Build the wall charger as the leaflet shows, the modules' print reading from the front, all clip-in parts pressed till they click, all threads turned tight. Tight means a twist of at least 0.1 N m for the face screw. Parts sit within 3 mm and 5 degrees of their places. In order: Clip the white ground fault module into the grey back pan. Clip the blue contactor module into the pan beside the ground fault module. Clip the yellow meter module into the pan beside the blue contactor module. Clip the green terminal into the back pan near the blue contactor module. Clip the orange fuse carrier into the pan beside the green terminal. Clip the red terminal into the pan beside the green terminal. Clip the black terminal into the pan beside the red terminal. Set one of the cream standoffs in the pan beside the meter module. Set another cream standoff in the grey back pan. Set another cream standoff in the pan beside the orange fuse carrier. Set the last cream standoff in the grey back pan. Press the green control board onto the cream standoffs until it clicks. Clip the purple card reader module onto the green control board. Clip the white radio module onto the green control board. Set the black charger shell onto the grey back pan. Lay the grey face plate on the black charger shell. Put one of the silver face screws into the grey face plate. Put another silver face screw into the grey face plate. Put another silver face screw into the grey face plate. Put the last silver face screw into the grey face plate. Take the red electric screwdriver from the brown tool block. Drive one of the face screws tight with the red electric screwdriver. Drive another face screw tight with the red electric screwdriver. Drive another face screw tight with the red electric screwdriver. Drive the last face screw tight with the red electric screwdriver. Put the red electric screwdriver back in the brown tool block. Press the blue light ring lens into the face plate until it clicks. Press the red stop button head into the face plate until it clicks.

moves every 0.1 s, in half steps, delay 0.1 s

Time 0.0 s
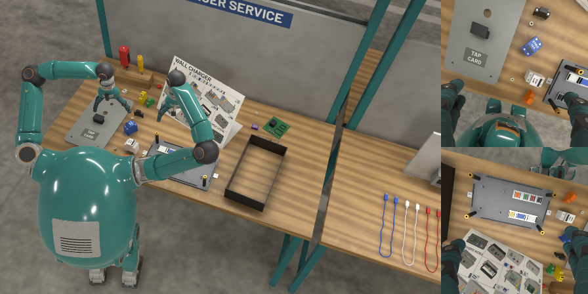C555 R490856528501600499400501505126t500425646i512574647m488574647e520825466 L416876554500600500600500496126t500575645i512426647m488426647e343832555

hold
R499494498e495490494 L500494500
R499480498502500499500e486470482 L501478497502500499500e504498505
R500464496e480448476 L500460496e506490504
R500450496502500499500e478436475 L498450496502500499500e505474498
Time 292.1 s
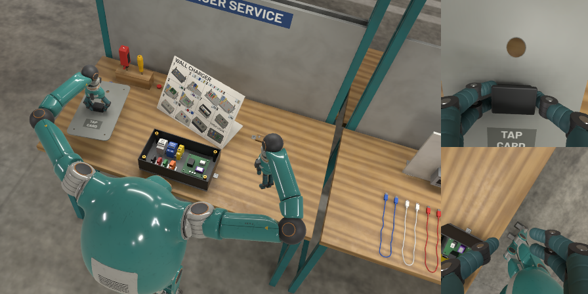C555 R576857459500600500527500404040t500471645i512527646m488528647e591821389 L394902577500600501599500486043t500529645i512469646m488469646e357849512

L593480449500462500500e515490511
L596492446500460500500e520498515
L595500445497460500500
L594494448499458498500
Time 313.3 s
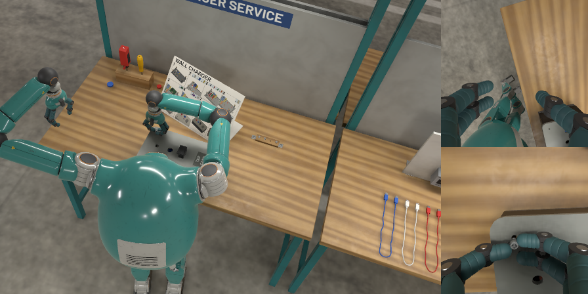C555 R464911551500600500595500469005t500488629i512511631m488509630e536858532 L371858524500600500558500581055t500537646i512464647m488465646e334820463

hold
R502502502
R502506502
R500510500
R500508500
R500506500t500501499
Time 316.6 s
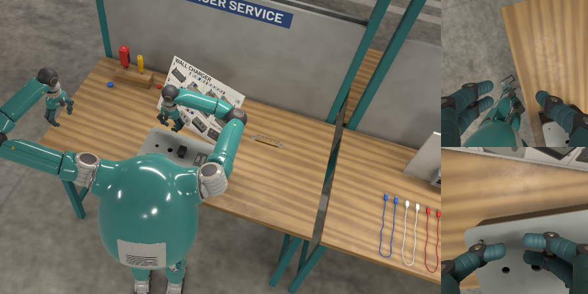C555 R485900550500600500590500456019t500482629i512518631m488517631e555852528 L371858524500600500558500581055t500537646i512464647m488465646e334820463

R608502494500528500500
R610502494498530500500
R610502496498530498500
R610502496500530498500
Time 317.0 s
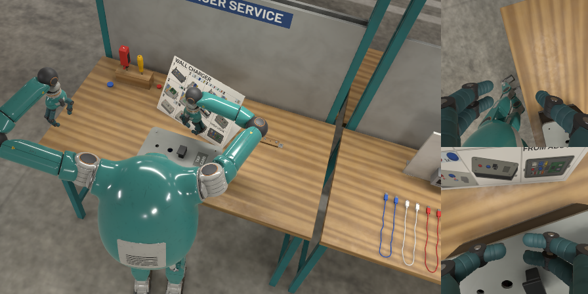C555 R509901549499600500579501438019t500482629i512518631m488517631e576852516 L371858524500600500558500581055t500537646i512464647m488465646e334820463

R610504494500532500500
R610502494500534500500
R612502496500534498500
R612502496500534498500
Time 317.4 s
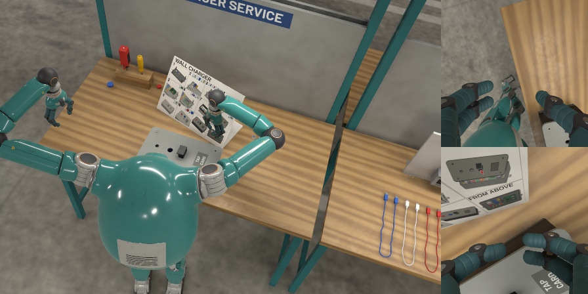C555 R533901547499600500561501421019t500482629i512518631m488517631e592849501 L371858524500600500558500581055t500537646i512464647m488465646e334820463

R610502496500532500500
R610502496500532500500
R610502498500532500500e525472441
R610502504500532500500
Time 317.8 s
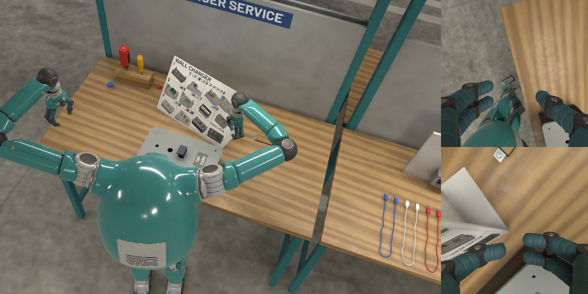C555 R558901547500600500539500408019t500482629i512518631m488517631e601845485 L371858524500600500558500581055t500537646i512464647m488465646e334820463

R609502514500530500500
R604506528500528498500
R597504545500526498500
R585518555500524498500
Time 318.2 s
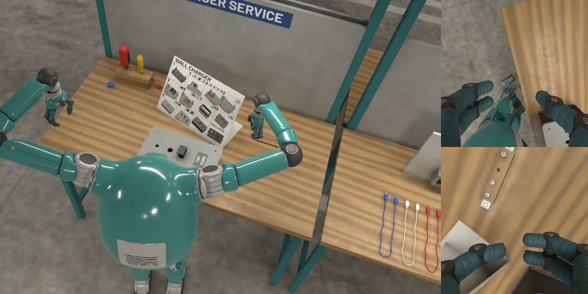C555 R582902550499600500517500401019t500482629i512518631m488517631e603842478 L371858524500600500558500581055t500537646i512464647m488465646e334820463

R571546556500524498500
R549568543500520500500
R525580525500516498500
R509572510502510498500
